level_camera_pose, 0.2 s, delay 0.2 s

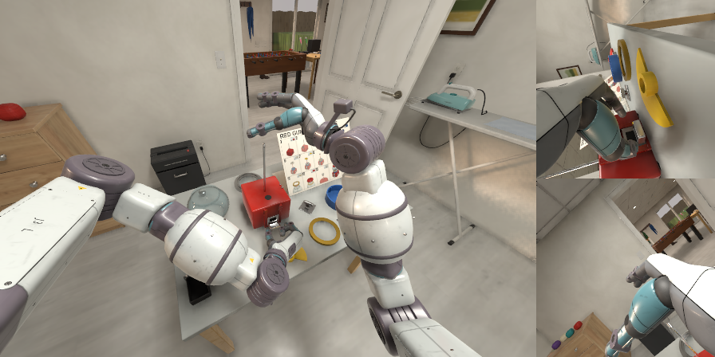R -24 182 458, -97 16 18, 15 -22 96, 119, tips 21 -14 152, 30 130 154, 6 130 155. L 39 585 377, -32 44 84, -93 2 -36, 34, tips 21 -21 153, 22 -95 155, 9 -54 93. Base. Head 0 41. Camera 1378, 0 66 75, 100 0 0
R494545365403516518515478596119t500500500i500500500m500500500 L510646344468544584407502464034t500500500i500500500m500500500 B500500500 E500500

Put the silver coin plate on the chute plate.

R494545365403516518515478596105i494500500m500450485 L510646344468544584407502463034
